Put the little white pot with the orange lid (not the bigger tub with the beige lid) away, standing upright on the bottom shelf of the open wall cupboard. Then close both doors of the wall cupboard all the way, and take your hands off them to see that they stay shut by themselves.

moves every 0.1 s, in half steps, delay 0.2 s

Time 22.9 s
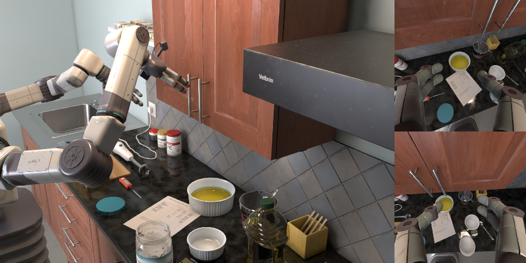C523 R486603588565564541554500416065t500458646i512541647m488540647e432626494 L444635648572567517523500403065t500542646i512459647m488459647e341639699

hold
hold
hold
hold
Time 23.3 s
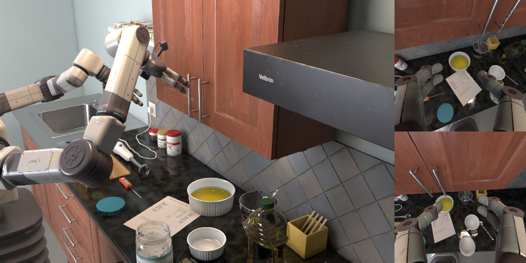C523 R486603588565564541554500416065t500458646i512541647m488540647e432626494 L444635648572567517523500403065t500542646i512459647m488459647e342639698

hold
hold
hold
hold
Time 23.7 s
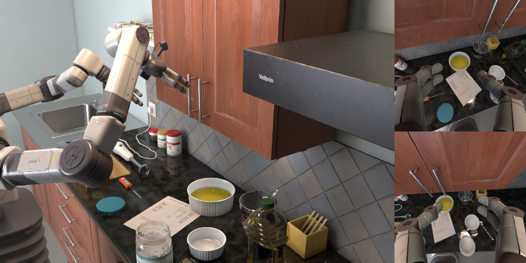C523 R486603588565564541554500416065t500458646i512541647m488540647e432626494 L444635648572567517523500403065t500542646i512459647m488459647e342639698

done
